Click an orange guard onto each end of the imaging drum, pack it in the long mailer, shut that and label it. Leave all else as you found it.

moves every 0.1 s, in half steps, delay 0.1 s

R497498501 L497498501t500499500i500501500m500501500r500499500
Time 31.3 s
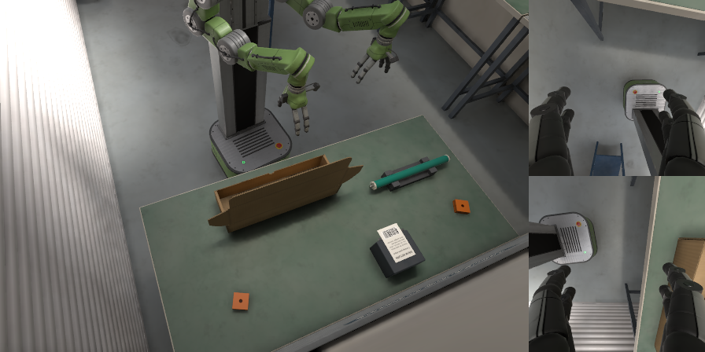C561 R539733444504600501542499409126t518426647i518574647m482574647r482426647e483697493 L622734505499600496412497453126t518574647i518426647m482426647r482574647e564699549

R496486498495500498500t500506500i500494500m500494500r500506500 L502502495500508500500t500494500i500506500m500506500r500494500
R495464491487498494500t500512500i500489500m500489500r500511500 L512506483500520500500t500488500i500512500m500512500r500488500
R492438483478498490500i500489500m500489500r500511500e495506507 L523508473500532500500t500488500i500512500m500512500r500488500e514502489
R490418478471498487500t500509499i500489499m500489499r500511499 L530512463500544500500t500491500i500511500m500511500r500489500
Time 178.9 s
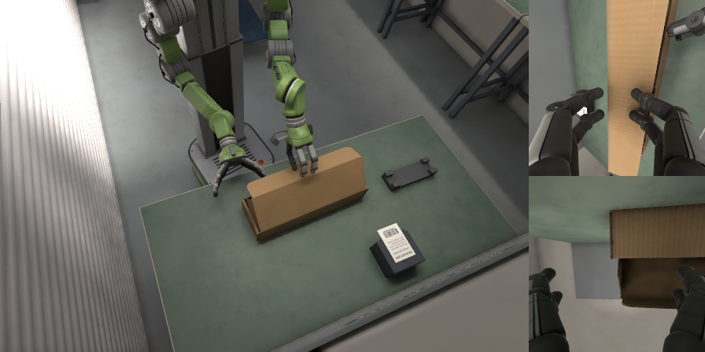C561 R489739373528521406596500529126t519410637i518589637m482589637r482411637e424720492 L542718380524581446467559574038t519527647i518473646m482473647r482527646e524697485

R473498506
hold
hold
Lt499502500
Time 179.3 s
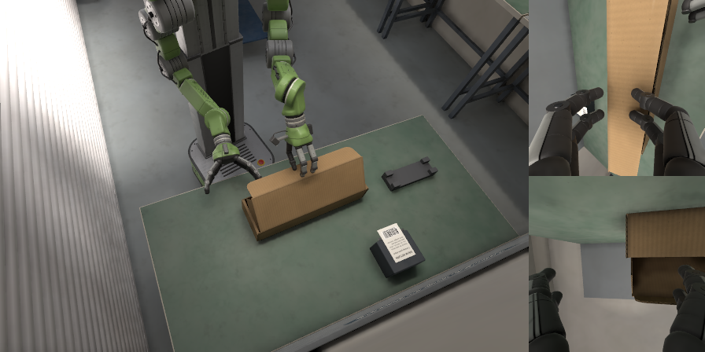C561 R486739373526522406596500527126t519410637i518589637m482589637r482411637e424720494 L542718380524581446467559574039t519528647i518473646m482473646r482527646e524697485

L502506501502500501500
L501522498511500505500
L502538495515500505500t500502500
L504542491
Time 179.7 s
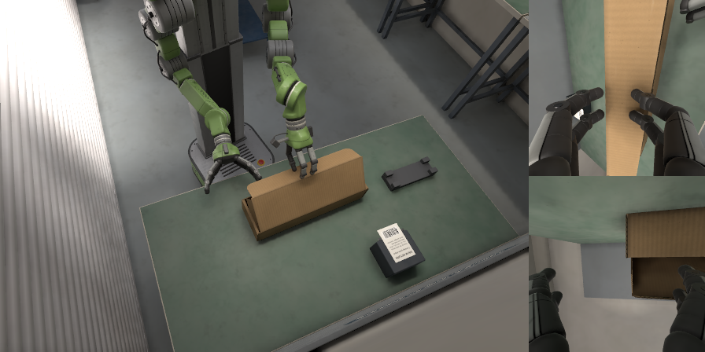C561 R486739373526522406596500526126t519410637i518589637m482589637r482411637e424720494 L542721379522584450466554577038t518527646i518473646m482473647r482527646e524696483

R499500502 L507540490500500500500
L507536490495500498500t500499500
L505532493489500495500t500498500
L501532503481502494500r500501502
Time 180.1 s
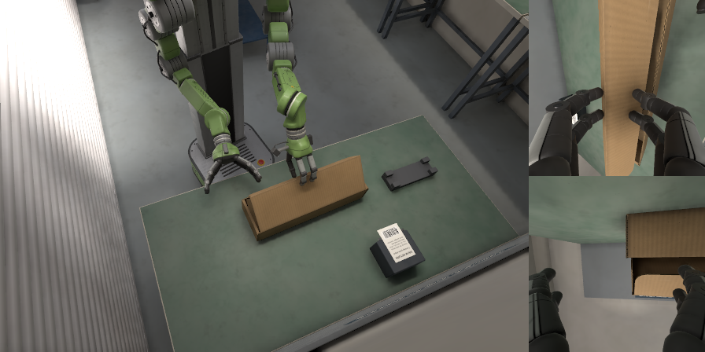C561 R486739373526522406596500526126t519410637i518589637m482589637r482411637e424720494 L543728377523584450466554577040t518529647i518473646m482473647r482526646e524697482

L498530510477502492500r500502502
Lt500495499i500508498m500508498r500493499
L502510501495500498500t500495499i500510498m500510498r500491498
hold
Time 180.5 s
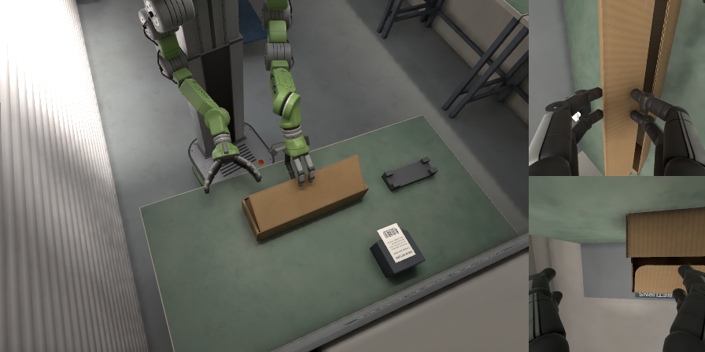C561 R486739373526522406596500526126t519410637i518589637m482589637r482411637e424720494 L542732378525577442469564571038t518526646i518473646m482473646r482529647e523704489

hold
L502504501i500508498m500508498
Li500507499
L501508503496500498500t500499499i500504499m500504499r500495499
L499520508485500494500i500503500m500503500r500496500
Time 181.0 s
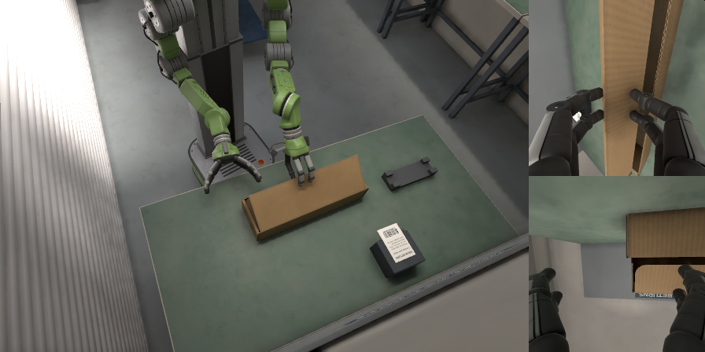C561 R486739373526522406596500526126t519410637i518589637m482589637r482411637e424720494 L543732378526576441469564570036t518526646i518474646m482474646r482528646e523704490

L496532514476500490500t501500500i500502500m500502500r500497500
L495534517474500489500t500498500i500505499m500505499r500494499
L495530515t500496499i500508498m500508498r500491498
L496522514515500506500t500496499m500509498
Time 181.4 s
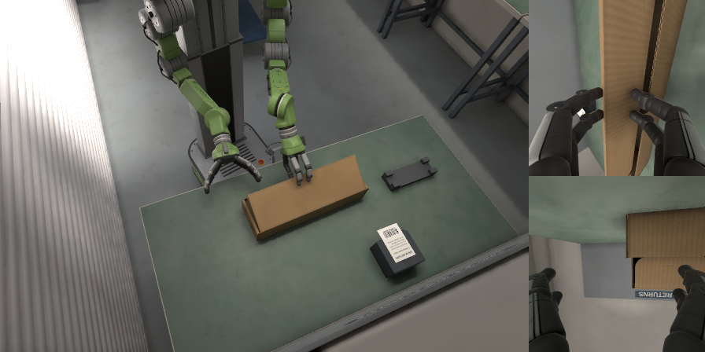C561 R486739373526522406596500526126t519410637i518589637m482589637r482411637e424720494 L542736380530566431473575560037t518526646i518473647m482473646r482528646e522711498

L496514514540500518500
L496512514548500519500t500499500i500507498m500508498r500494499
L496518514543500517500t500504501i500499500m500499500r500504501
L496520514529500513500i500497501m500497501r500507502
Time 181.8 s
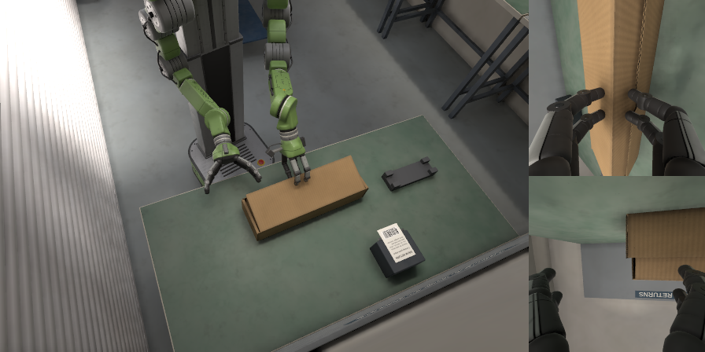C561 R486739373526522406596500526126t519410637i518589637m482589637r482411637e424720494 L540740383524582447467558575031t518523645i518475646m482475646r482520645e523705492

L496520514516502507500
L499514508507500503500i500499501
hold
Li500503500
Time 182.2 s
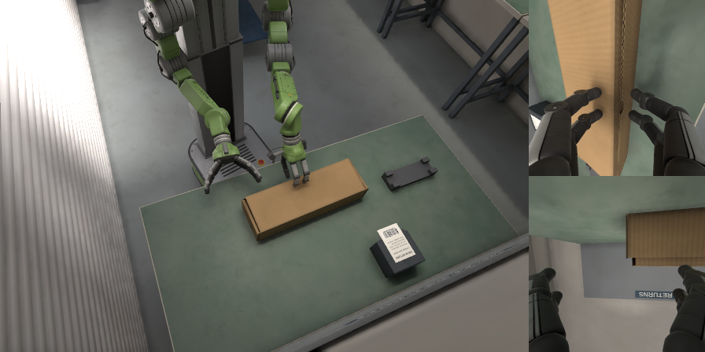C561 R486739373526522406596500526126t519410637i518589637m482589637r482411637e423720494 L540744385518590460464544582041t518527646i518470647m482470647r482527647e524702486

L500500500m500503500
Li500504500m500504500
hold
Li500504499m500504499
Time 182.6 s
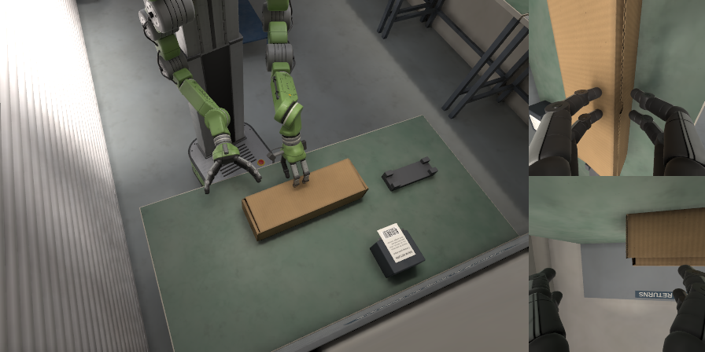C561 R486739373526522406596500526126t519410637i518589637m482589637r482411637e424720494 L540744385518590460464544582040t518527646i518471647m482471647r482527647e524701486

Li500504499m500504499
hold
L500512504i500505499m500504499
L500522504502500501500m500505499
L500522504
L501514503502500501500i500505499
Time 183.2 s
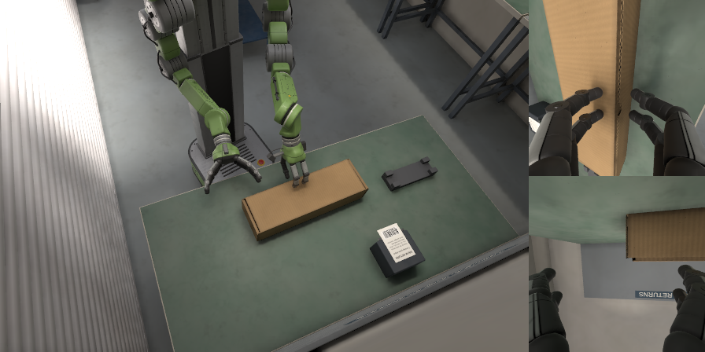C561 R486739373526522406596500526126t519410637i518589637m482589637r482411637e423720494 L539747385518590461463543583039t518527646i518472647m482472647r482527647e524702486

L501510503m500504499
Lm500504499
hold
hold
R504490486508508492500t500506504i500494504m500495504r500504503 L501482503
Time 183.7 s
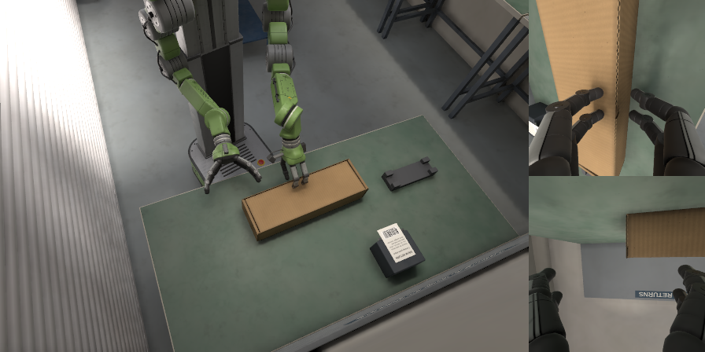C561 R486739373526522406596500526126t519410637i518589637m482589637r482411637e424720494 L539748385518590461463543583038t518527646i518473646m482473646r482527647e524702486

R510480467518516484500t500511508i500489508m500490507r500509507 L504456502500500500500
R518482440531522483500t500512508i500488508m500488508r500511508 L520430494492500499500i500501500m500499500
R522490420545526487500t500511506i500487507m500487507r500512507 L542422490484498497500i500498501m500497501
R520492419552522490500t500510503i500486504m500487504r500514505 L559426485477496497500i500497501
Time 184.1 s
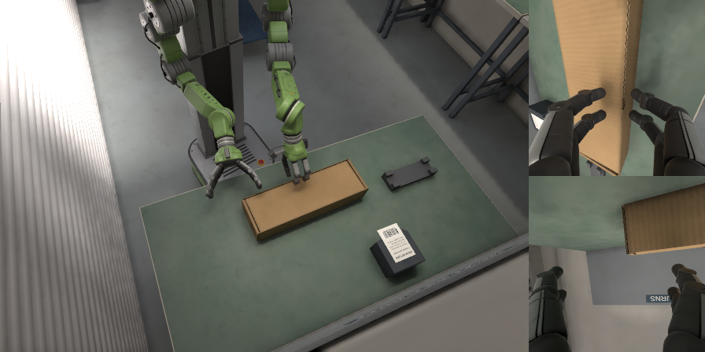C561 R488737363516536408598487513126t519421644i518580644m482580643r482419643e434719479 L542737385518589458464546581035t518527646i518476646m482476646r482527647e525699486

R515494432558514493500t500508502i500487502m500488503r500513503 L569436482476494496500t500498501i500502501m500502501r500497500
R502492451560506492500i500489500m500490501r500510501 L568446484474494495500t500496500i500505500m500505500r500495500
R493486471559498491500t500503500i500489500m500488500r500511500 L561452485476496496500t500496500r500495500
R486484487553492488500t500504500i500488500m500488500r500512500 L546462490480496496500t500495500i500505500m500505500r500495500
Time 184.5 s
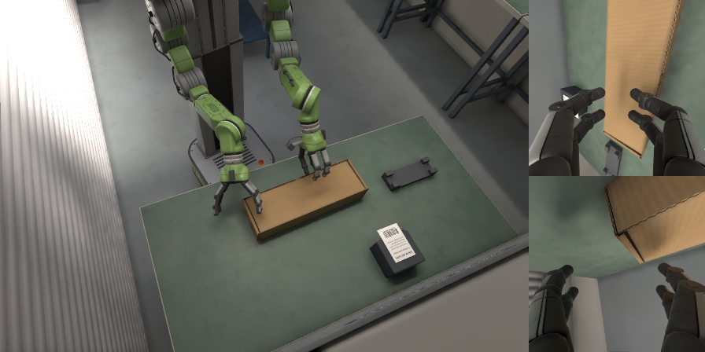C561 R491737350511566426598480497119t519430647i518565647m482567647r482433647e445714462 L555726381522581445462559572033t518525647i518476647m482476647r482525647e528699487

R484484497547490488500t500507500i500488500m500489500r500512500 L534470493486496496500t500498500i500501500m500501500r500499500
R484486502539490491500t500510500i500488500m500488500r500512500 L519484497492498499500t500496499i500507498m500506498r500494498
R488488501527490492500t500510500i500488500m500488500r500512500 Lt500498500i500501500m500502500r500498500
R495492502515494496500t500509500i500488500m500488500r500512500 Lt500496499i500506498m500506498r500494498
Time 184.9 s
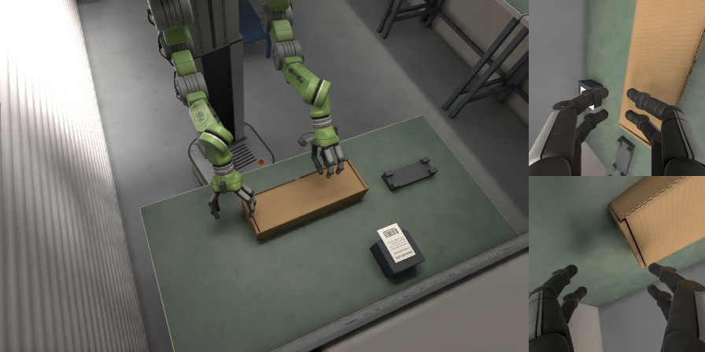C561 R488735349521586453597474496098t519438647i518552647m482553647r482446647e449704447 L563719378525574437462567564024t518521646i518481647m482480646r482521646e531700488

Rt500509500i500488500m500488500r500512500 Lt500492497i500511496m500511496r500489496
Rt500509500i500488500m500488500r500512500 Lt500500501i500498501m500499501r500501501
Rt500510500i500488500m500488500r500512500 Lt500502501i500495502
Rt500510500i500488500m500488500r500512500
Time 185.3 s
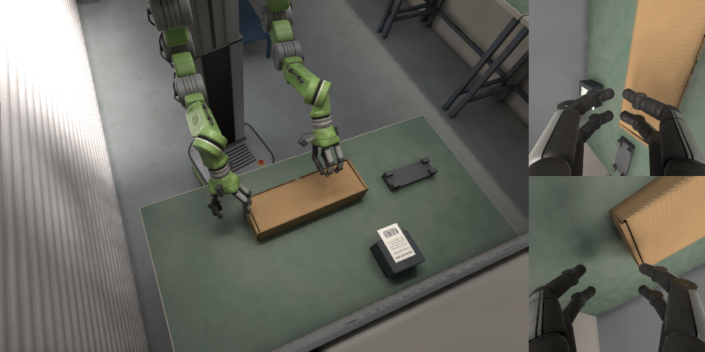C561 R487734349524588460596473497072t519450647i518538647m482539647r482460647e449702444 L563719378525574437462567564010t518515645i518489644m482488644r482512644e531700488

R499500502t500510500i500488500m500488500r500512500 Lr500503501
Rt500510500i500488500m500488500r500512500
Rt500512500i500488500m500488500r500512500
Rt500512500i500495500m500493500r500511500 L501498503
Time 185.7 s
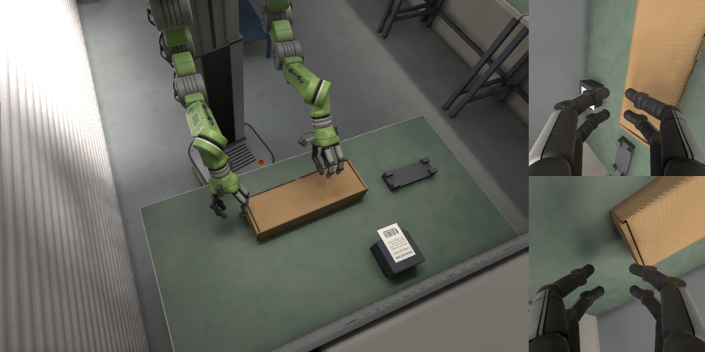C561 R487734349524588460596473497043t519464647i518522647m482524647r482476647e449702444 L563719378525574437462567564021t518519646i518481647m482482647r482519647e531700488

Rt500513500i500495500m500494500r500505500
Rt500513500i500497500m500496500r500504500
Rt500502499i500497499m500497499r500503499
Rt500507497i500487496m500487496r500513496
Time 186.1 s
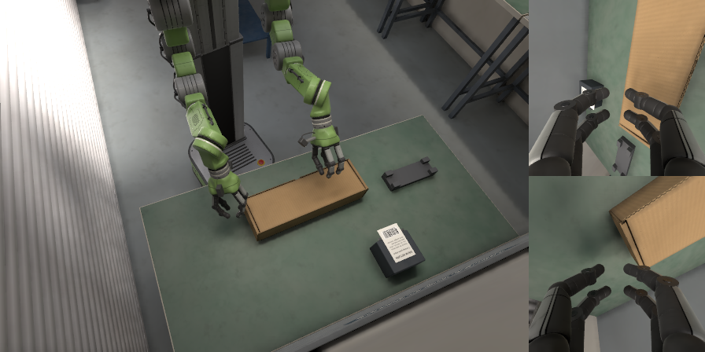C561 R487734349524588460596473497024t519477647i518517647m482517647r482483647e449702444 L564719378525574437462567564021t518519646i518481647m482482647r482519647e531700488

Rt500503500i500499500m500499500r500501500
B502501493
Rt500502501 B507504477
Ri500503501 B513507460
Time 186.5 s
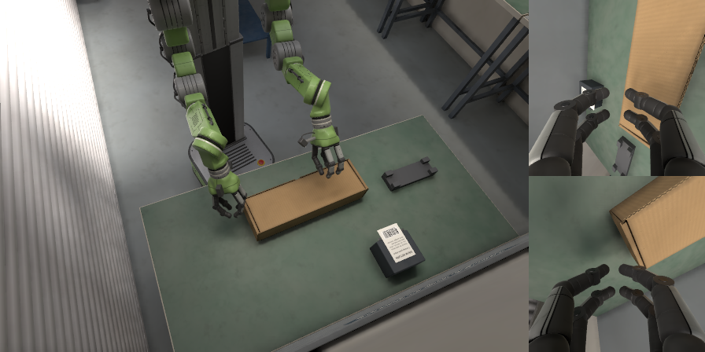C561 R486734349523588460596473496014t519482647i518512646m482512646r482488646e448702444 L563719378524574437463567564021t518519646i518481647m482482647r482519647e531700488

Rt500502500 B517509449
B518509448
B515508456
B509505472
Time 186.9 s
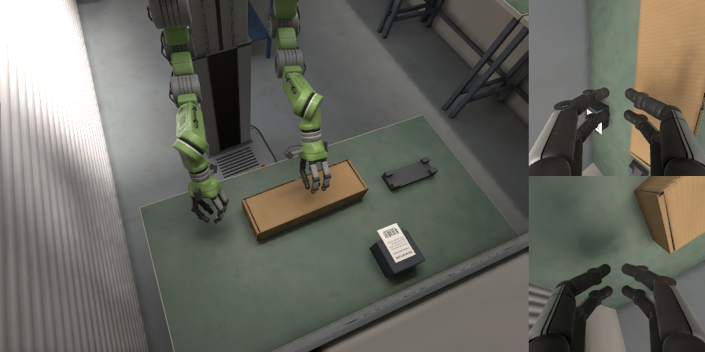C561 R469734344517588457595473483015t519484647i518515647m482515647r482485647e445702444 L549719362516574434472567569021t518519646i518481647m482482647r482519647e533700475

hold
hold
hold
hold
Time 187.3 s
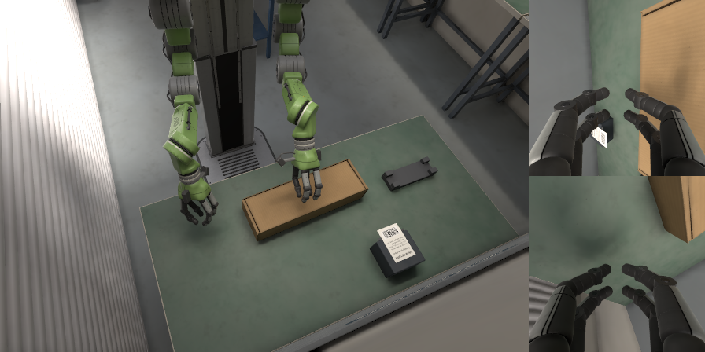C561 R463734344516588456594473479014t519485647i518515647m482515647r482485647e443702445 L543719358512574433475567570021t518519646i518481647m482482647r482519647e532700472

hold
hold
hold
hold
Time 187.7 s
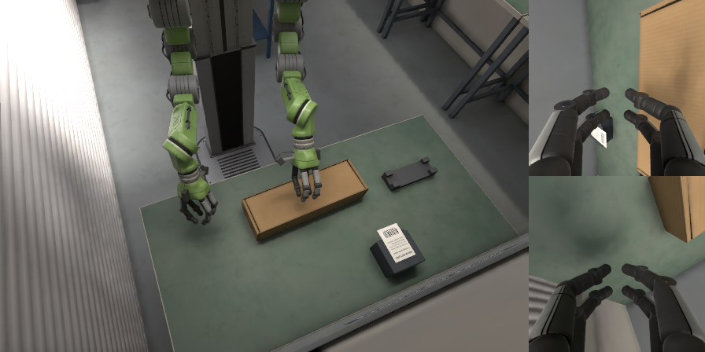C561 R463734343515588456594473479014t519485647i518515647m482515647r482485647e443702444 L544719357512574434475567570021t518519646i518481647m482482647r482519647e533700471

hold
hold
L528504501498498499500
L559510500495498496500
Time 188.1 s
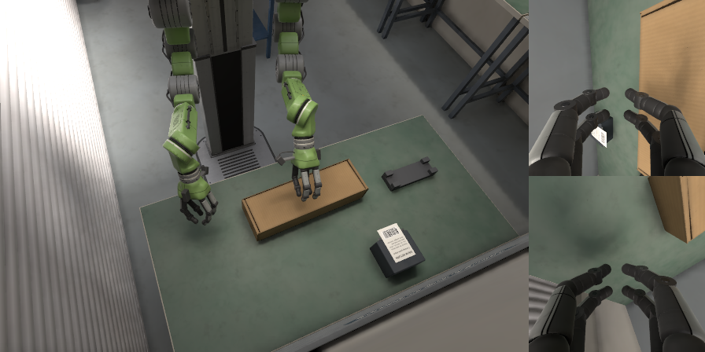C561 R463734344515588456594473479014t519485647i518515647m482515647r482485647e443702444 L544719357512574433475567570021t518519646i518481647m482482647r482519647e533700471

L588516499492496494500
L607520499490494493500
L616522501490494493500
L616520501491494492500
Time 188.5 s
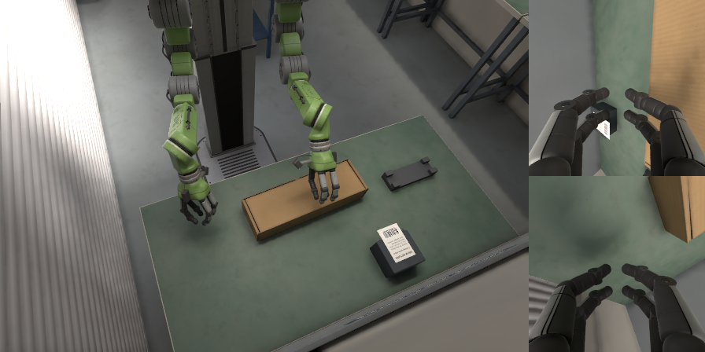C561 R463734343515588456594473479014t519485647i518515647m482515647r482485647e443702444 L561722357517570431476571566021t518519646i518481647m482482647r482519647e538703473

L615520502491494492500
L614518500488494493500
L614522500488494493500
L612522499491494492500
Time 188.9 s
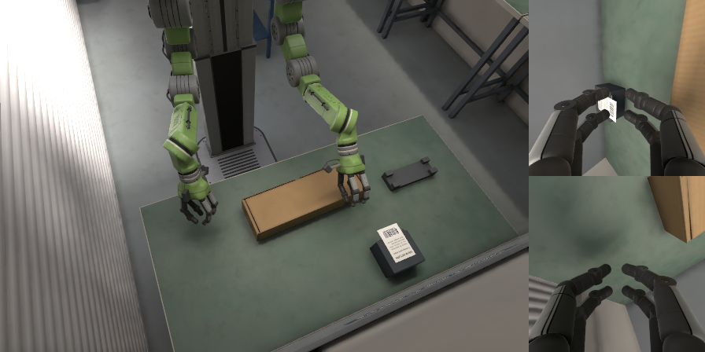C561 R463734343515588456594473479014t519485647i518515647m482515647r482485647e443702444 L586727357523564427477577560022t518519646i518481647m482482647r482519647e545705473

L599530493492494492500
L578538486493494495500
L547544483
L519540482
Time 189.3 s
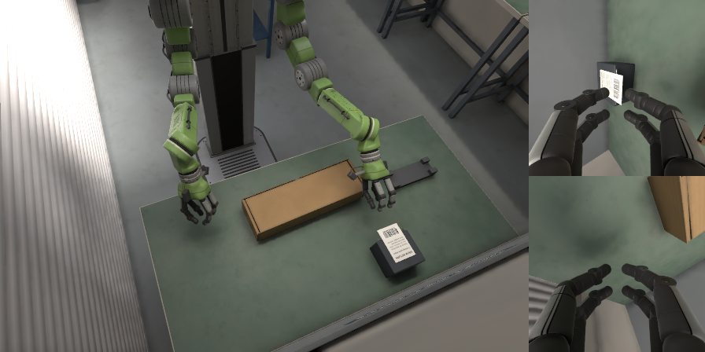C561 R463734343515588456594473479014t519485647i518515647m482515647r482485647e443702444 L608734355529558424479581554022t518519646i518481647m482482647r482519647e553705470

L502524490498500499500
hold
L497500503
hold
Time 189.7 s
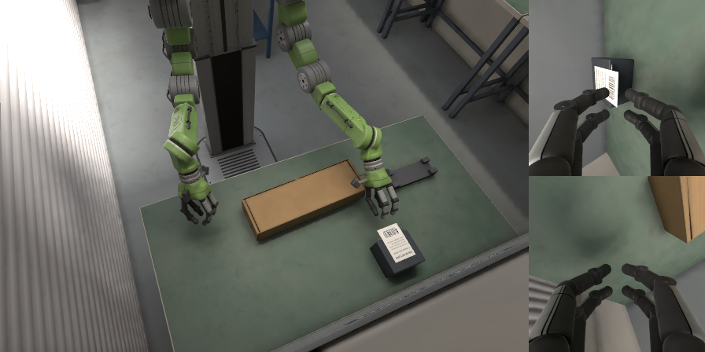C561 R463734343515588456594473479014t519485647i518515647m482515647r482485647e443702444 L611740352530557424479582553022t518519646i518481647m482482647r482519647e555705468

L500500500
L502506495
L503514488
L507518479
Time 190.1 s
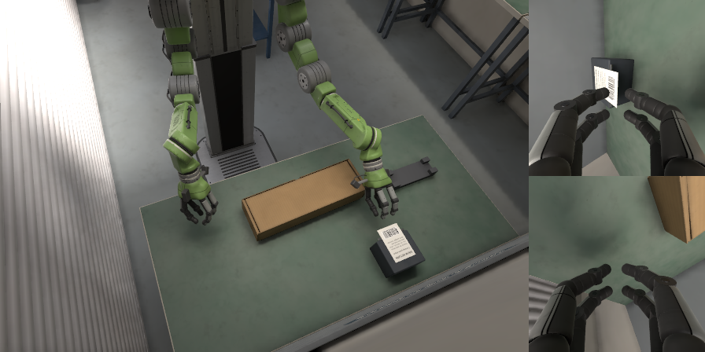C561 R463734343515588456594473479014t519485647i518515647m482515647r482485647e443702444 L611741351530557424479582553022t518519646i518481647m482482647r482519647e556705467

L509524474
L512520468
L512516468
L509506474
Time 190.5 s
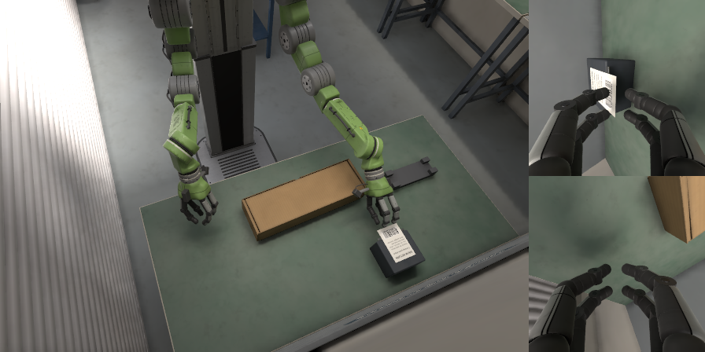C561 R463734343515588456594473479014t519485647i518515647m482515647r482485647e443702444 L613746345530557424479582553022t518519646i518481647m482482647r482519647e558702461

L505502483
L503498493
hold
hold
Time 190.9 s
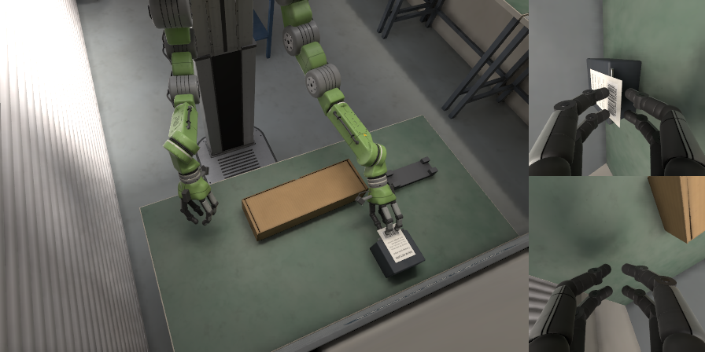C561 R463734343515588456594473479014t519485647i518515647m482515647r482485647e443702444 L615747341530557424479582553022t518519646i518481647m482482647r482519647e560698456

Lt500498500i500503500m500503500r500497500
Lt500496500i500506500m500506500r500495500
Lt500496500r500495500
Lt500496501i500506500m500506500r500494500
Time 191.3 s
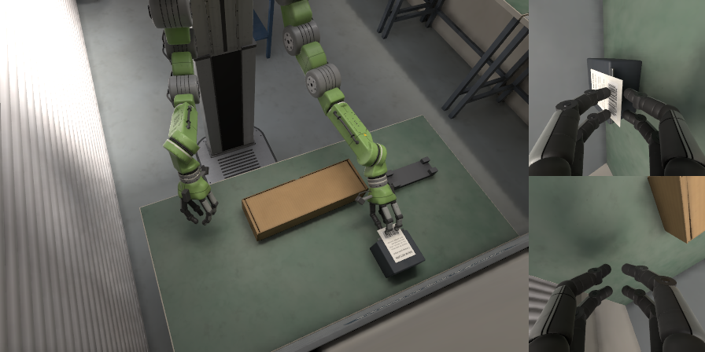C561 R463734343515588456594473479014t519485647i518515647m482515647r482485647e443702444 L615747341530557424479582553014t518515646i518486647m482486647r482515647e561698456

Lt500496501i500506500m500506500r500494500
Lt500495500i500506500m500506500r500494500
Lt500494500i500506500m500506500r500494500
Lt500494500i500506500m500505500r500494500
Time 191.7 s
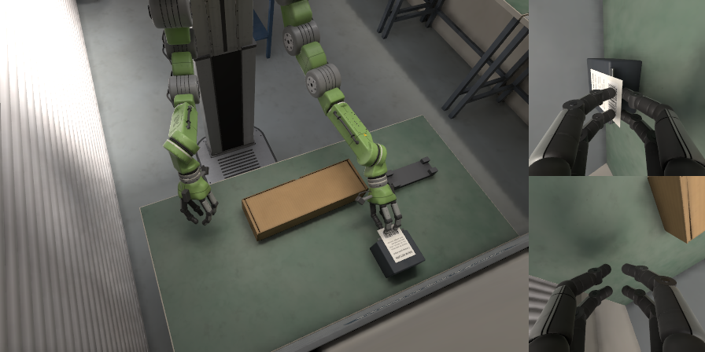C561 R463734343515588456594473479014t519485647i518515647m482515647r482485647e443702444 L615747341530557424479582553004t518511647i518491647m482491647r482510647e561698456

L499496502t500494499i500501499m500501499r500499499
L500486500498500499500t500497498i500505497m500506497r500495497
L501474498495500498500t500494497i500511495m500511495r500491496
L501460498493500497500t500493496i500516493m500516493r500486494
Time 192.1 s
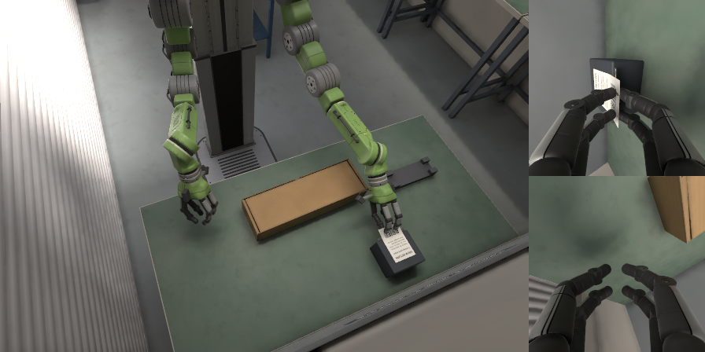C561 R463734343515588456594473479014t519485647i518515647m482515647r482485647e443702444 L615745341530556423479583552000t518507647i518492647m482492647r482507646e560698457

L499446502493500497500t500492496
L499438502491500496500i500513494
L498440504491500496500
L499456502495500498500
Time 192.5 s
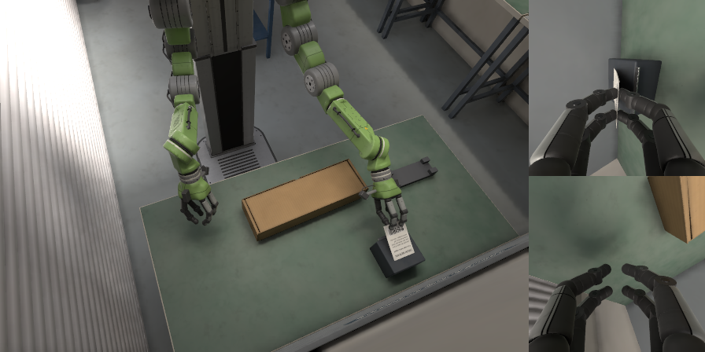C561 R463734343515588456594473479014t519485647i518515647m482515647r482485647e443702444 L615732340532550419482587547000t518507646i518495646m482494646r482506646e559699459

L500470500496500498500
L500486500
hold
L499496502
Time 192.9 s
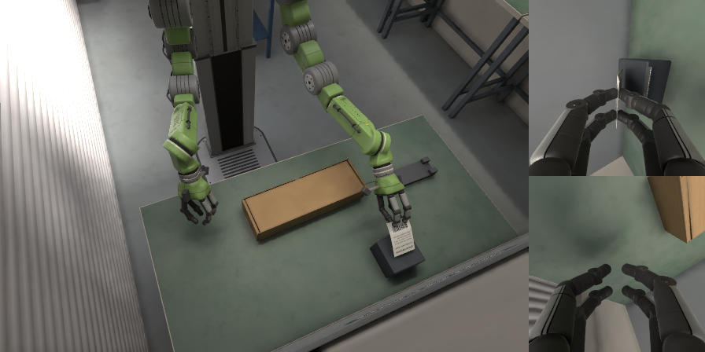C561 R463734343515588456594473479014t519485647i518515647m482515647r482485647e443702444 L615729340532549419482587546000t518507646i518495646m482494646r482506646e559698459

hold
hold
hold
R521496507504492495500 L498472505496500498500
